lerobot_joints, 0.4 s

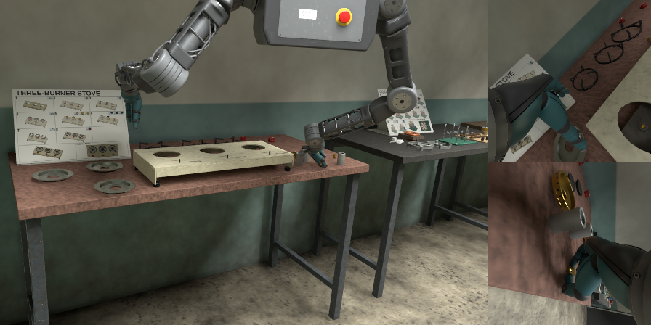R joints 6 30 -61 85 -33 -73 60, 385 -253 1, 4 -61 -79, 100 5 1, 5, tips 17 32 106, 18 61 108, 6 43 74, -10 40 66. L joints -33 31 32 108 52 -54 -20, 351 527 178, 0 0 -100, -100 0 0, 96, tips 15 12 123, 21 -106 124, 4 -106 125, -13 -107 122. Torso joints 588. Base. Camera -1250 438 490, 94 -20 -27, -19 -98 6
{"right_j1.pos": 5.8, "right_j2.pos": 29.6, "right_j3.pos": -61.0, "right_j4.pos": 84.9, "right_j5.pos": -33.0, "right_j6.pos": -73.0, "right_j7.pos": 59.8, "right_grip.pos": 5, "right_thumb_x.pos": 17.1, "right_thumb_y.pos": 32.1, "right_thumb_z.pos": 106.3, "right_index_x.pos": 18.3, "right_index_y.pos": 61.1, "right_index_z.pos": 107.6, "right_middle_x.pos": 6.3, "right_middle_y.pos": 43.4, "right_middle_z.pos": 74.1, "right_ring_x.pos": -9.8, "right_ring_y.pos": 40.4, "right_ring_z.pos": 65.8, "left_j1.pos": -33.2, "left_j2.pos": 30.5, "left_j3.pos": 31.7, "left_j4.pos": 107.9, "left_j5.pos": 52.5, "left_j6.pos": -54.2, "left_j7.pos": -19.9, "left_grip.pos": 100, "left_thumb_x.pos": 15.1, "left_thumb_y.pos": 12.0, "left_thumb_z.pos": 123.1, "left_index_x.pos": 21.1, "left_index_y.pos": -105.7, "left_index_z.pos": 124.2, "left_middle_x.pos": 4.0, "left_middle_y.pos": -106.2, "left_middle_z.pos": 125.3, "left_ring_x.pos": -12.5, "left_ring_y.pos": -106.9, "left_ring_z.pos": 121.5, "t1.pos": 587.6, "forward.pos": 0.0, "left.pos": 0.0, "turn_left.pos": 0.0}

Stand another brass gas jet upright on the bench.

{"right_j1.pos": 5.1, "right_j2.pos": 30.9, "right_j3.pos": -59.9, "right_j4.pos": 87.1, "right_j5.pos": -31.2, "right_j6.pos": -72.1, "right_j7.pos": 60.4, "right_grip.pos": 0, "right_thumb_x.pos": 18.2, "right_thumb_y.pos": 36.0, "right_thumb_z.pos": 104.9, "right_index_x.pos": 19.1, "right_index_y.pos": 56.1, "right_index_z.pos": 106.2, "right_middle_x.pos": 6.3, "right_middle_y.pos": 43.4, "right_middle_z.pos": 71.1, "right_ring_x.pos": -9.8, "right_ring_y.pos": 40.4, "right_ring_z.pos": 62.8, "left_j1.pos": -33.3, "left_j2.pos": 30.5, "left_j3.pos": 31.7, "left_j4.pos": 108.0, "left_j5.pos": 52.5, "left_j6.pos": -54.2, "left_j7.pos": -19.8, "left_grip.pos": 100, "left_thumb_x.pos": 15.1, "left_thumb_y.pos": 12.0, "left_thumb_z.pos": 123.1, "left_index_x.pos": 21.1, "left_index_y.pos": -105.7, "left_index_z.pos": 124.2, "left_middle_x.pos": 4.0, "left_middle_y.pos": -106.2, "left_middle_z.pos": 125.3, "left_ring_x.pos": -12.5, "left_ring_y.pos": -106.9, "left_ring_z.pos": 121.5, "t1.pos": 587.4, "forward.pos": 0.0, "left.pos": 0.0, "turn_left.pos": 0.0}
